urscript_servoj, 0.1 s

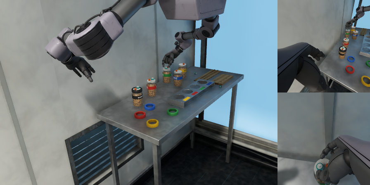R joints 12 35 60 76 -56 -13, 479 -456 138, -5 58 -81, 98 -12 -15, 17, tips 15 25 124, 23 71 126, 5 43 73, -11 41 65, -27 38 59. L joints -15 64 116 100 -61 -18, 351 331 321, -32 -38 -87, -77 64 0, 96, tips 15 12 123, 26 -105 124, 5 -106 125, -16 -106 122, -40 -102 103. Torso joints 742. Base. Camera -558 982 687, 63 -67 -39, -75 -66 -7
servoj([0.2108, 0.6129, 1.0444, 1.3195, -0.9731, -0.2214]) # right
rq_move(210) # right
set_thumb([0.015, 0.025, 0.124]) # right
set_index([0.023, 0.071, 0.126]) # right
set_middle([0.005, 0.043, 0.073]) # right
set_ring([-0.011, 0.041, 0.065]) # right
set_little([-0.027, 0.038, 0.059]) # right
servoj([-0.2569, 1.1217, 2.0198, 1.7506, -1.0593, -0.3188]) # left
rq_move(0) # left
set_thumb([0.015, 0.012, 0.123]) # left
set_index([0.026, -0.105, 0.124]) # left
set_middle([0.005, -0.106, 0.125]) # left
set_ring([-0.016, -0.106, 0.122]) # left
set_little([-0.040, -0.102, 0.103]) # left
set_torso([0.742])
set_base([0.000, 0.000, 0.0000])

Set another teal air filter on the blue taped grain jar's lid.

servoj([0.0912, 0.6393, 1.2509, 1.2157, -0.9033, 0.0079]) # right
rq_move(211) # right
set_index([0.023, 0.068, 0.126]) # right
set_middle([0.005, 0.043, 0.074]) # right
set_ring([-0.012, 0.041, 0.065]) # right
servoj([-0.2590, 1.1243, 2.0204, 1.7522, -1.0569, -0.3195]) # left
set_base([0.000, 0.000, -0.0001])
